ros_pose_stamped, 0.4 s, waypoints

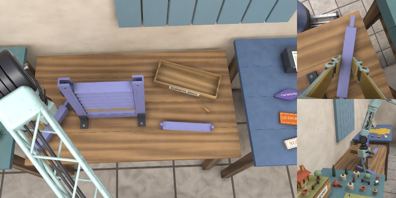R 719 369 44, -10 8 -99, 64 76 0, 35. Camera 215 -14 1428, 36 -8 -93, -22 -98 0
pose: {position: {x: 0.7192, y: 0.3686, z: 0.0436}, orientation: {x: -0.343, y: -0.937, z: -0.019, w: 0.059}}
gripper: {position: 0.0353}

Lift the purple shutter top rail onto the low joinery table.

pose: {position: {x: 0.7190, y: 0.3676, z: 0.0376}, orientation: {x: -0.344, y: -0.937, z: -0.021, w: 0.057}}
gripper: {position: 0.0257}
